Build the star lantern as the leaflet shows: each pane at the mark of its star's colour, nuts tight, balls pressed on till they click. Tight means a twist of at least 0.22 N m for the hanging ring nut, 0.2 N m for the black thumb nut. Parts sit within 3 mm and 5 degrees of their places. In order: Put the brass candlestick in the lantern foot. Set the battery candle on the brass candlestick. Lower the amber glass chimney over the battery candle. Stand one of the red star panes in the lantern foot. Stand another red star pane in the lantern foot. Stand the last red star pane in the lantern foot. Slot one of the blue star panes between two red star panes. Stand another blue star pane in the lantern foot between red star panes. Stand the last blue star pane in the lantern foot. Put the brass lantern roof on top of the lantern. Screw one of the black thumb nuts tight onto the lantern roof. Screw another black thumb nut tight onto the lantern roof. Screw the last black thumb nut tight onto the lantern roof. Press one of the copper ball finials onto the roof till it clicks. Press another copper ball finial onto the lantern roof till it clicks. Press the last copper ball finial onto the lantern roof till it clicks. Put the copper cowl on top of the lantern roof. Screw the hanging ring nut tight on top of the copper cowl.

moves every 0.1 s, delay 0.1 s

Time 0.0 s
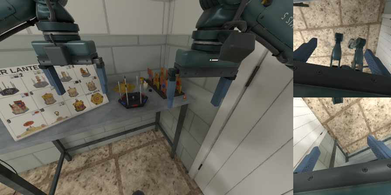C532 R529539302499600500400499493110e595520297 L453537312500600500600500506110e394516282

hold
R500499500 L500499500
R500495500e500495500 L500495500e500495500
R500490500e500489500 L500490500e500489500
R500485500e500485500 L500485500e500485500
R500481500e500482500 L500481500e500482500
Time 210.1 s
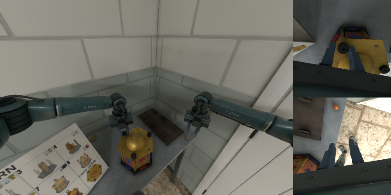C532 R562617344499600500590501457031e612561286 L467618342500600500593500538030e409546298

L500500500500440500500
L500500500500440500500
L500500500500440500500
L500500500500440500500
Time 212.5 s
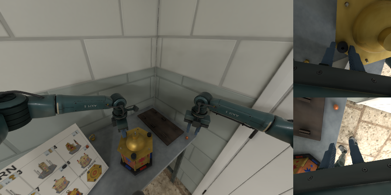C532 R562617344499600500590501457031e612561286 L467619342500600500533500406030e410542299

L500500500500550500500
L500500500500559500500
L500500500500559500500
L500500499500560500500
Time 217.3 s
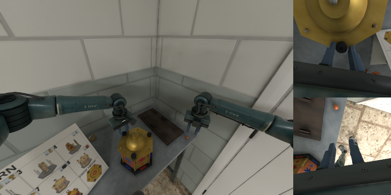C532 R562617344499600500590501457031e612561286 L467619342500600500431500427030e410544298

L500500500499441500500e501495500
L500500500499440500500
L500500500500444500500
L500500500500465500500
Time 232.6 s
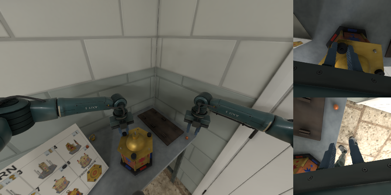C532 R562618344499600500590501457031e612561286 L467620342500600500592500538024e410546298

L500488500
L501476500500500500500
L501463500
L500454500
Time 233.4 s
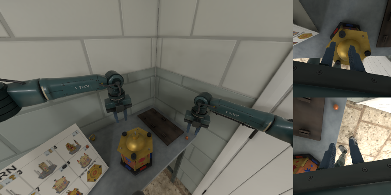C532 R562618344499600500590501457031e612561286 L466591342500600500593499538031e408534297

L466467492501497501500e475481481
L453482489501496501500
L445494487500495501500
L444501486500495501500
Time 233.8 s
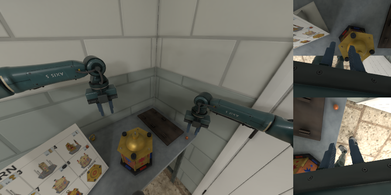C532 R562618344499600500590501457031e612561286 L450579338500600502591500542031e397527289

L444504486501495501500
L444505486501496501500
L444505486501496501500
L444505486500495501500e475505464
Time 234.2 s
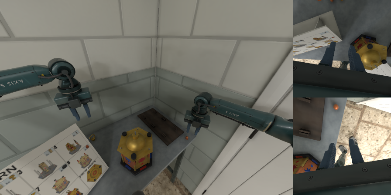C532 R562618344499600500590501457031e612561286 L426580332499600503587500548031e381531275

L444504486500495501500
L445504486501495501504
L444504485501495502500
L443504485501495502500
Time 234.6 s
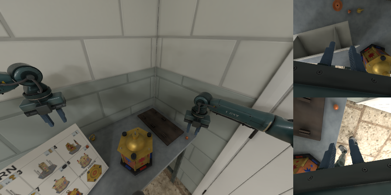C532 R562618344499600500590501457031e612561286 L402583325498600504584500555035e371534259

L444504486501495501497
L444504486501495501500
L444504486501495502500
L444505485500496502500
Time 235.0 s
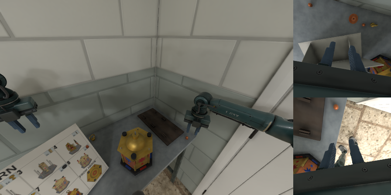C532 R562618344499600500590501457031e612561286 L377584319496600506579500561032e366539245

L444505485500496501500
L444505486501495501500
L445506486501495502500
L447510486501495502500
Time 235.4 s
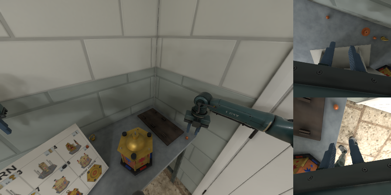C532 R562618344499600500590501457031e612561286 L353587313494600506575500566032e364542237

L454520488501496501500
L462530491500497501500
L476539494500498501500
L488544497
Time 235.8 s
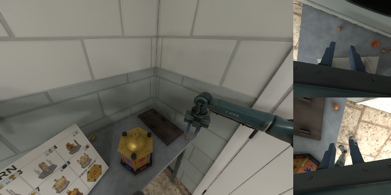C532 R562618344499600500590501457031e612561286 L334597308493600506571501570032e364543234

L495546499
L499547500e500503507
L501547501e500503509
L501546500e501505512
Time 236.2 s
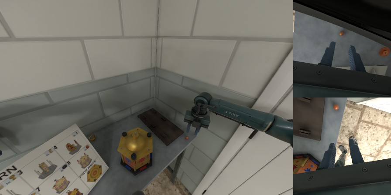C532 R562618344499600500590501457031e612561286 L332617307493600506571501570032e364546236

L500545500e502507513
L500543500e503508515
L500536500e503508515
L500526500
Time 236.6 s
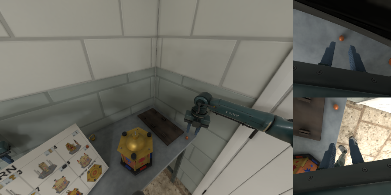C532 R562617344499600500590501457031e612561286 L332636307492600506571501570032e365548242

L500513500
hold
L501500500
hold
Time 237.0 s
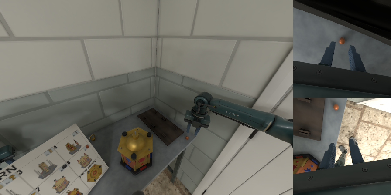C532 R562617344499600500590501457031e612561286 L332641307492599506571501571032e366550245

L500501500
L501509499
L502517499
L502522499
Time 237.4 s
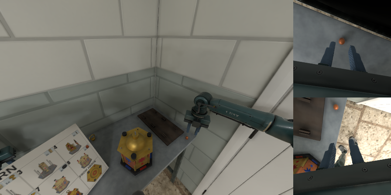C532 R562618344499600500590501457031e612561286 L333644307492599507571501571032e366551246

L501523499
L501521500
L499516501
L499509501
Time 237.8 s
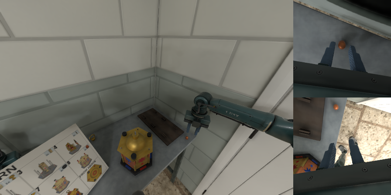C532 R562618344499600500590501457031e612561286 L333653307492599506571501571032e368555250

hold
hold
L500500500500500500477
L500500500
hold
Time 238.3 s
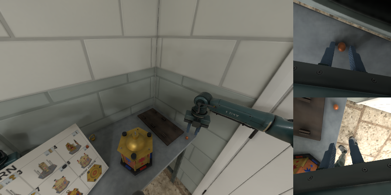C532 R562618344499600500590501457031e612561286 L333654307492599507571501571032e368556251

hold
hold
hold
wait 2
L500488500
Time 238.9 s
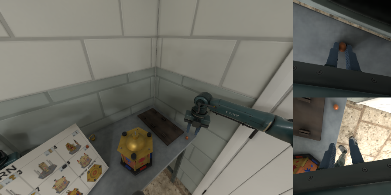C532 R562618344499600500590501457031e612561286 L333654307492599507571501571017e368556251

L500475500
L500462500
L500455500
L499451500
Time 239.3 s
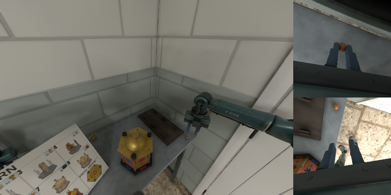C532 R562618344499600500590501457031e612561286 L333642307492599507571501571017e366552246

L499450500
L500450500
L501450500
L501450501
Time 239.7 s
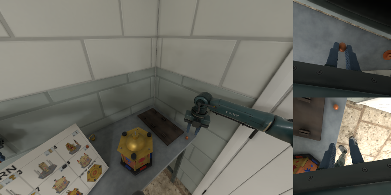C532 R562618344499600500590501457031e612561286 L333620307492599507571501570017e365546237

L502451501
L507451501
L516453502
L529461503
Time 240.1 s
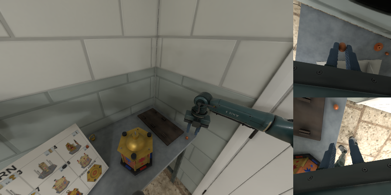C532 R562618344499600500590501457031e612561286 L335599307492599507571500570017e364544233

L541470505
L550480506
L555488507
L557492507
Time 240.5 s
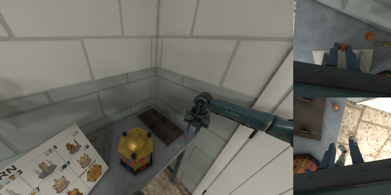C532 R562618344499600500590501457031e612561286 L354587309492599507571501570017e364543232

Re500501500 L557492507500501499500e501493510
L557493506
L557492507
L557493507500501499500
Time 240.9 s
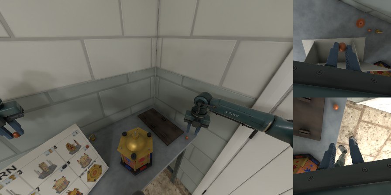C532 R562618344499600500590501457031e612561286 L378583312492599507571501570017e364541236

L557492507
L556492506
L557492506e510486532
L557492506500501499500e513482533
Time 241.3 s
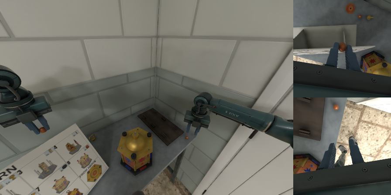C532 R562618344499600500590501457031e612561286 L402580315492599507572501569017e367537247

L556492507
L557492506500501499500
L557492506
L556491506
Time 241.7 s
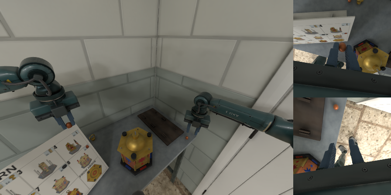C532 R562617344499600500590501457031e612561286 L427576317492599507573501569017e374530263

L556492506500501499500e532483537
L556493506
L555496506
L549508505
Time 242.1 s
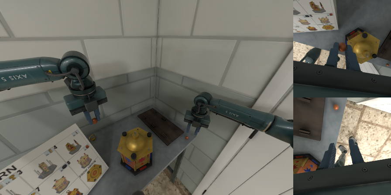C532 R562618344499600500590501457031e612561286 L451573320492599507573501568017e388523279

L542522504
L527534503
L514542502500501499500e509515511
L505545501
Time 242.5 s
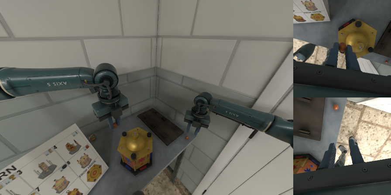C532 R562618344499600500590501457031e612561286 L466584322492599507573501568017e401525291

L501545500
L500545499
L499543499
L499535500
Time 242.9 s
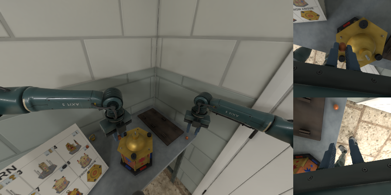C532 R562618344499600500590501457031e612561286 L467603322493600507574501567017e402534293

L500524500
L500513500
hold
hold
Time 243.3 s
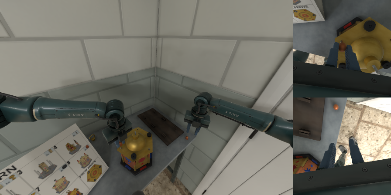C532 R562618344499600500590501457031e612561286 L467612322493600507574500567017e403540295

hold
L499507499
L499514498
L499511499
hold
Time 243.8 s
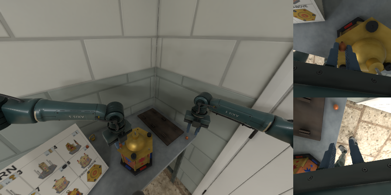C532 R562618344499600500590501457031e612561286 L467615322493600507574501567017e402541295

hold
L500500499
L501502499
L501504500
L500505500500501500500
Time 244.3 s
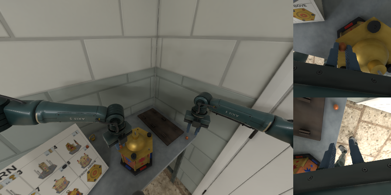C532 R562618344499600500590501457031e612561286 L467617321493600507574501567017e403542295

L500505500
L500505500
L500505500
L500503500
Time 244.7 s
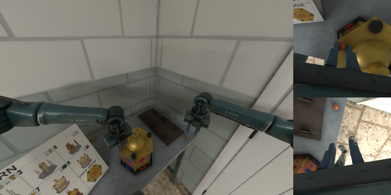C532 R562618344499600500590501457031e612561286 L467619321493600507574500567017e403543295

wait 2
L500503500
L500505500
L500508500
L500510500
